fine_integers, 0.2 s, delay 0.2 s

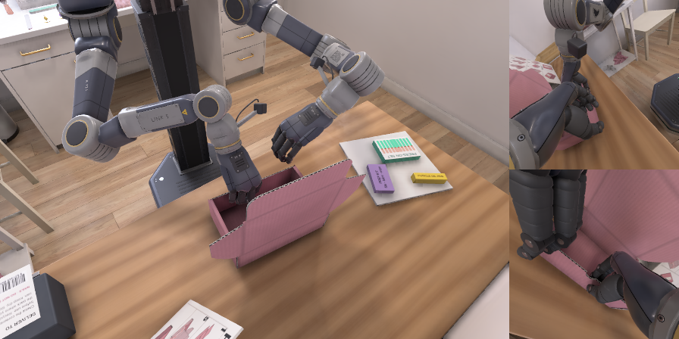R 562 -20 47, -8 1 -100, 99 11 -8, 0, tips 15 38 124, 21 51 125, 5 50 124, -13 48 121, -28 50 109. L 524 113 110, -14 -7 -99, -2 100 -7, 30, tips 15 -24 124, 21 -69 125, 4 -70 125, -12 -70 122, -28 -72 109. Base. Camera 930 -204 639, -55 31 -77, 46 89 2
56244,-2036,4699,-20604,-22897,720,0,1531,3783,12379,2067,5058,12496,459,5044,12404,-1300,4757,12108,-2792,4989,10910,52397,11259,10968,285,-30003,1062,3009,1486,-2414,12441,2107,-6892,12521,387,-6954,12530,-1224,-7029,12162,-2788,-7152,10899,0,0,0

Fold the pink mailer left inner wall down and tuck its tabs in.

56244,-2044,4692,-20614,-22891,727,604,1552,3324,12395,2157,5560,12516,458,5528,12401,-1277,5262,12132,-2789,5502,10907,52386,11244,10970,284,-30001,1064,3005,1517,-2385,12441,2104,-6911,12525,388,-6999,12532,-1262,-7037,12194,-2782,-7171,10900,2,-4,1
